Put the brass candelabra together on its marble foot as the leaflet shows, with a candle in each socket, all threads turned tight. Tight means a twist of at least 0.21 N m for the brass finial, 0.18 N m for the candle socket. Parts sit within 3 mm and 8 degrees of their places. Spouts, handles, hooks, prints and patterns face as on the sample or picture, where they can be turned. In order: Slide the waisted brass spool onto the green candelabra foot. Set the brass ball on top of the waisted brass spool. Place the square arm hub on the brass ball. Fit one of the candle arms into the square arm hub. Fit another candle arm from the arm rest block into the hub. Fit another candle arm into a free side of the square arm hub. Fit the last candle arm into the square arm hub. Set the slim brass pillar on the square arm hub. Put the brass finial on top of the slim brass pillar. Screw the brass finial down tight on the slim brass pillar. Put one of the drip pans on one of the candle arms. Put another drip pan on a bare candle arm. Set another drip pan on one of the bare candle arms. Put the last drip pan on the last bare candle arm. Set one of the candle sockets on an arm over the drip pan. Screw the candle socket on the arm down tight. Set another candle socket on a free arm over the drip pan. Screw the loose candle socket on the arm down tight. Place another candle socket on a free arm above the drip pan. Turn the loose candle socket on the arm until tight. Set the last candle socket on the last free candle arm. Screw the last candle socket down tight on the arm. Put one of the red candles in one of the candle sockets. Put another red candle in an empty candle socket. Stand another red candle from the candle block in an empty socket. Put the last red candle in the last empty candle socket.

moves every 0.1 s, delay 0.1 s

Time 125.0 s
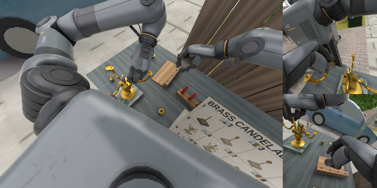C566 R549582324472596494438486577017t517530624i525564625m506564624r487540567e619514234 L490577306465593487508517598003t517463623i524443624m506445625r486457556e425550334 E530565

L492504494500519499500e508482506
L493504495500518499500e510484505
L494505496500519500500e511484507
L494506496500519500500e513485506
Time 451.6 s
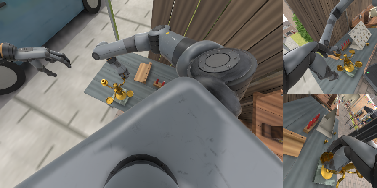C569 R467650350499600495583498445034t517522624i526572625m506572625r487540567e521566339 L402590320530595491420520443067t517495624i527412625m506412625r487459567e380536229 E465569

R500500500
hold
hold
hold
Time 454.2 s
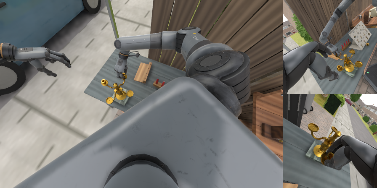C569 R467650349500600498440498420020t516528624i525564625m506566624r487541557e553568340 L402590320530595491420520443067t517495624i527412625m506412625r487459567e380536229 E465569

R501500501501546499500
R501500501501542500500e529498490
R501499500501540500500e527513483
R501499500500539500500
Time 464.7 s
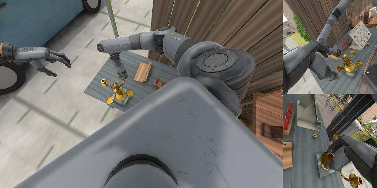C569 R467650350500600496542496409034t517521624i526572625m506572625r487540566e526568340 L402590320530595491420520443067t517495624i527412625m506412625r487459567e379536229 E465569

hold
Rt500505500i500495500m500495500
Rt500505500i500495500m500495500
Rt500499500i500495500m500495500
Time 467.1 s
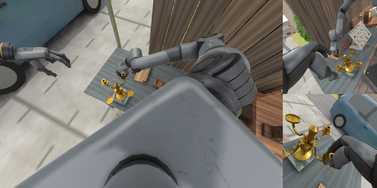C569 R467650348500600495402501518016t517532623i525560624m506569625r487542557e573570333 L402590321530595491420520443067t517495624i527412625m506412625r487459567e380536229 E465569

R503501506502533499500
R504501506502517499500m500488496
hold
R503501505501501499500t499508498i500497499
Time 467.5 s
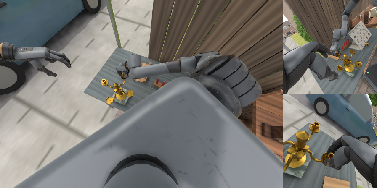C569 R467650349499600496414501552018t518531623i525563624m506567625r486543556e576583323 L402590321530595491420520443067t517495624i527412625m506412625r487459567e380536229 E465569

hold
hold
R503501503t499504499i500499500m500495499
Rt501500500i500501500m500500501
Rt500499500m500501500
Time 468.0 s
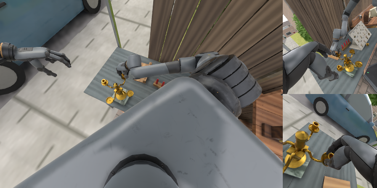C569 R467650349499600496415501552018t518530623i525562624m506567625r486543556e576583323 L402590321530595491420520443067t517495624i527412625m506412625r487459567e380536229 E465569

Rt500498500i500502500m500501499
Rt499498500i500502500m500502499
Rt500497500i500502500m500503500
Rt499491500i501509500m500508500r500498504
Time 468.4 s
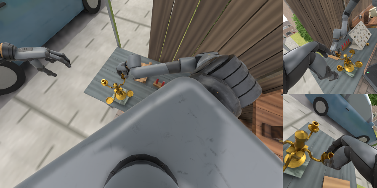C569 R467650349499600496415501552023t519528623i525566624m506569625r486543556e575583322 L402590321530595491420520443067t517495624i527412625m506412625r487459567e380536229 E465569

Rt499488500i501514499m500509499r500497506
Ri501514499m500506499r500498508
Rt499495500i501506500
R500500500t499498500i500499501r500500504
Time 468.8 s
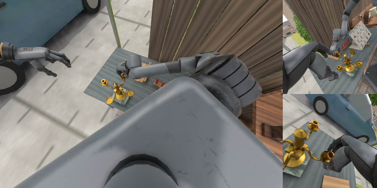C569 R468650349500600497415501552045t518518623i527579624m506578624r487540562e575583322 L402590320530595491420520443067t517495624i527412625m506412625r487459567e379536229 E465569

Rr500500503
hold
hold
R500500500500491500500
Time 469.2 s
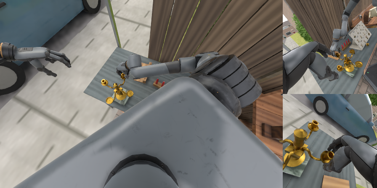C569 R468650349500600497415501552047t517515623i526578625m506578624r487540566e575583322 L402590321530595491420520443067t517495624i527412625m506412625r487459567e380536229 E465569

R499500500499482500500
R499499502499478500500
R499499502499479500500
R499499502499487500500
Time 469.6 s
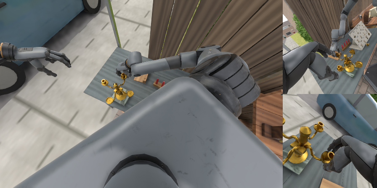C569 R467650349500600496406502533047t517515623i526578625m506578624r487540567e575577328 L402590321530595491420520443067t517495624i527412625m506412625r487459567e379536229 E465569

hold
R500500499
L500499499
hold
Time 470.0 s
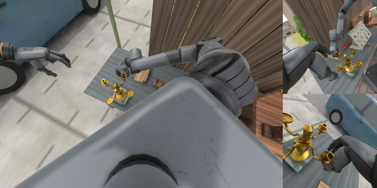C569 R467650350501600496402502522047t517515623i526578625m506578624r487540567e574573330 L402590320530595491420520443067t517495624i527412625m506412625r487459567e380536229 E465569

hold
Rt500505500i500495500m500495500
hold
Ri499494500m500495500
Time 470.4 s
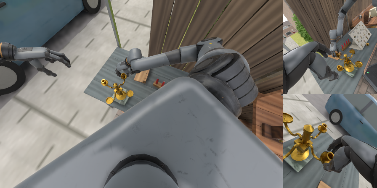C569 R467650349501600495402502522042t517518623i526576625m506576624r487540567e573573330 L402590320530595491420520443067t517495624i527412625m506412625r487459567e380536229 E465569

Rt500504500i499494500m500495500
Ri499494500m500495500
Rt500503500i499494500m500495500
Rt500504500i499494500m500495500
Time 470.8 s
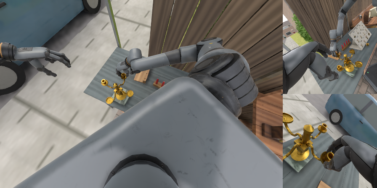C569 R467650349501600495402502522031t517522623i525568625m506570624r487540567e573573331 L402590320530595491420520443067t517495624i527412625m506412625r487459567e379536229 E465569

Rt500504500i500496500m500495500
Rt500504500i500500499m500495500
Rt500504500m500495500
Rt500501500m500501500
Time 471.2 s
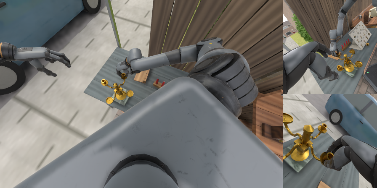C569 R467650349501600495402502522023t517526624i525566625m506565625r487540567e574573331 L402590320530595491420520443067t517495624i527412625m506412625r487459567e380536229 E465569

Rt501511498i499492499m500495498r500500499
Rt502520494i499487497m500490495r500500497
Rt501518495m500490496
Rt502520493i499488496m500490495r500500497
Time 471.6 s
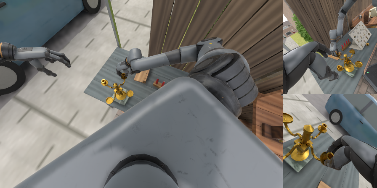C569 R467650349501600495402502522019t517528623i525564625m506564624r487540565e573573330 L402590320530595491420520443067t517495624i527412625m506412625r487459567e380536229 E465569

Rm500490496r500500497
Rr500500497
Rr500500497
hold
R500500499500508499500r500501497
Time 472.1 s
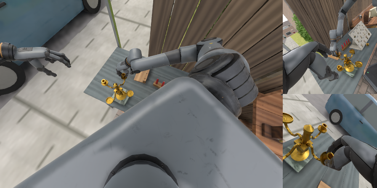C569 R467650349501600495402502522019t517528623i525564624m506563624r487540561e574573330 L402590320530595491420520443067t517495624i527412625m506412625r487459567e380536229 E465569

R500500499500522498500
R500500499500533498500
R500500499501538499500t505524492i499488496m500489495r500501498
R500500500501530499500t507527491i499487496m500487495
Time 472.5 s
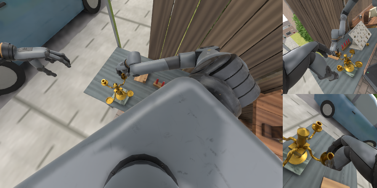C569 R467650349502600494412504548019t513528623i525563624m506563624r487541558e574581325 L402590320530595491420520443067t517495624i527412625m506412625r487459567e379536229 E465569

R500501501501515499500t509530489i499487496m500485494r500501499
R500501502t511530489
R500501502500501500500
hold
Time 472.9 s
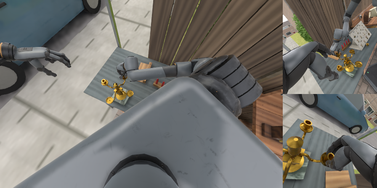C569 R467650349501600495428504570018t512528623i525561624m506563624r486542556e572588320 L402590321530595491420520443067t517495624i527412625m506412625r487459567e380536229 E465569

R501501501500506500500
R501501501500515499500t511531488
R500501501500516499500
R500501501500509499500
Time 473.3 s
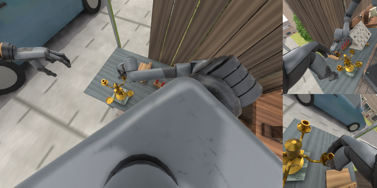C569 R467650349501600495436504576018t512528623i525561624m506563624r486542557e571591318 L402590320530595491420520443067t517495624i527412625m506412625r487459567e379536229 E465569

Rt512531488
hold
hold
R500501501500495500500t512525491i499491496m500489495
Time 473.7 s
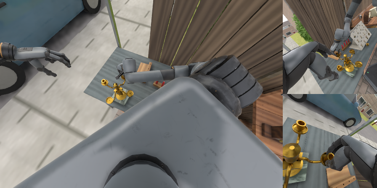C569 R467650349501600495441505581018t513528623i525561624m506563624r486542557e570592317 L402590320530595491420520443067t517495624i527412625m506412625r487459567e380536229 E465569

R499501501500490500500t512521493i499493497m500491496
R498500502500487500500t511518495i499494498m500492497
R497500501500487500500t508515496i499495499m500494498
R498500501500492500500t506513497
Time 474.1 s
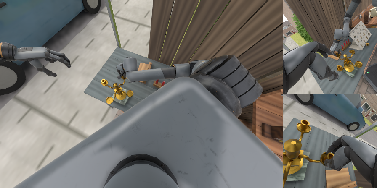C569 R466650349502600495431505573019t518528623i525562624m506563624r486542557e571590319 L402590320530595491420520443067t517495624i527412625m506412625r487459567e379536229 E465569

Rt504512497i499495499
Rt501511498m500495498
Rt499509498
Rt499507498i500497499m500496498
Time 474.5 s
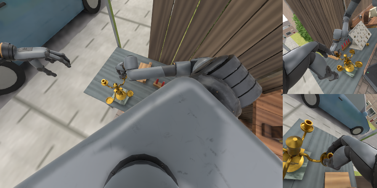C569 R466650350502600495426505567018t522528623i525562624m506563624r486542557e572588320 L402590320530595491420520443067t517495624i527412625m506412625r487459567e380536229 E465569

Rt500503499i500499499m500499499
Rt501500500i500501500m500501500
Rt501499500i500501500m500501500
Rt501498500i500502500m500502500
Rt500498500i500503500m500502500
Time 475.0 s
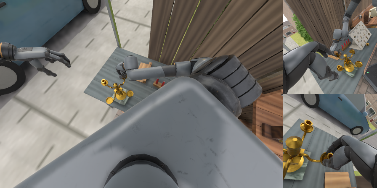C569 R466650350502600495426505568022t523526624i525564624m506565624r486542557e571588320 L402590320530595491420520443067t517495624i527412625m506412625r487459567e380536229 E465569

Rt499495500i501508500m500507500r500499502
Rt497489500i501513500m500512500r500499505
Rt496491500r500499505
Rt496494500r500499506
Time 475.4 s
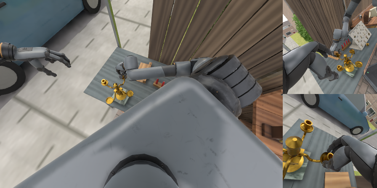C569 R466650350502600495426505568039t521519624i526574624m506574624r487541560e571588320 L402590320530595491420520443067t517495624i527412625m506412625r487459567e379536229 E465569

Rt497498500r500499505
Rr500499504
hold
Rt499500500r500500501
Rr500500501
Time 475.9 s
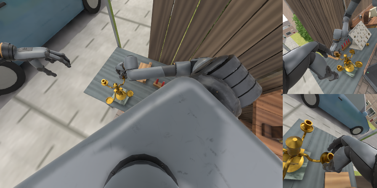C569 R466650350502600495426505568046t517515624i526578624m506578624r487540566e571588320 L402590320530595491420520443067t517495624i527412625m506412625r487459567e380536229 E465569

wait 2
E508499
E532496
E562493
E584491
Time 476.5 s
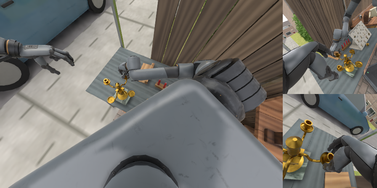C568 R474651351502600495431505572046t517515624i526578624m506578624r487540567e577588315 L407590327530595489416520449067t517495624i527412625m506412625r487459567e379536237 E469568

E585491
E563493
hold
hold
